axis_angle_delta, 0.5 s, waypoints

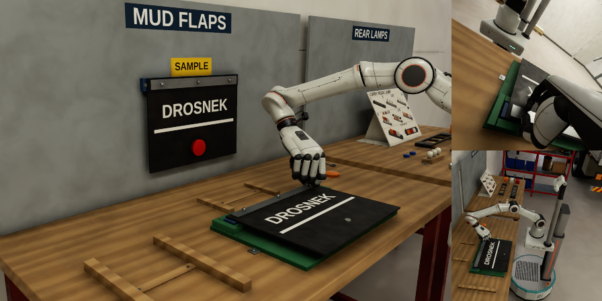R 592 239 44, 0 0 -100, -97 22 0, 0, tips 24 51 155, 26 79 157, 10 64 90, -14 61 80, -31 59 73. Base. Camera -101 1319 460, 68 -70 -23, -71 -70 1

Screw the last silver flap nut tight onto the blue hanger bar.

position: 0.0 -0.4 -0.2; rotation: 0.02 -0.01 1.00 29.8; gripper: 0.1; thumb: 0.0 -0.2 0.0; index: 0.0 0.2 0.0; middle: 0.0 0.0 0.0; little: 0.1 -0.1 0.1
base: 0.0 0.0 0.0
